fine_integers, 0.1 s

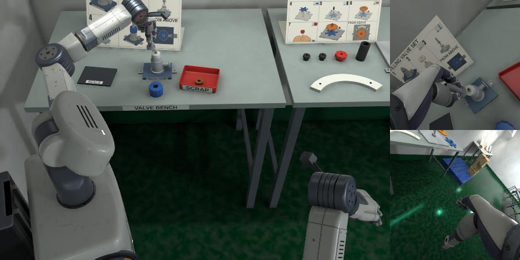R 608 -213 236, 0 0 -100, 100 0 0, 96, tips 15 -12 123, 21 106 124, 4 106 125, -13 107 122, -28 104 102. L 423 749 161, 0 -1 -100, -49 -87 0, 9, tips 15 -34 124, 24 -57 125, 6 -59 125, -10 -41 57, -22 -41 51. Base. Camera 117 -511 1046, 25 63 -74, 93 -36 0
60788,-21255,23621,22210,22216,-19,9600,1494,-1202,12307,2112,10564,12424,395,10633,12533,-1255,10668,12163,-2815,10436,10223,42329,74893,16141,30347,-7928,8,938,1501,-3353,12390,2406,-5723,12533,565,-5859,12510,-1021,-4131,5656,-2163,-4102,5148,0,0,0

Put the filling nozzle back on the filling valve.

60744,-21266,23656,22211,22219,-1,9600,1492,-1200,12307,2113,10562,12425,393,10631,12533,-1256,10666,12164,-2815,10434,10224,43788,74354,14777,30288,-8177,5,0,1623,-4753,11977,2220,-5023,12292,550,-5128,12198,-1031,-4241,5598,-2126,-4109,5130,4,-7,5
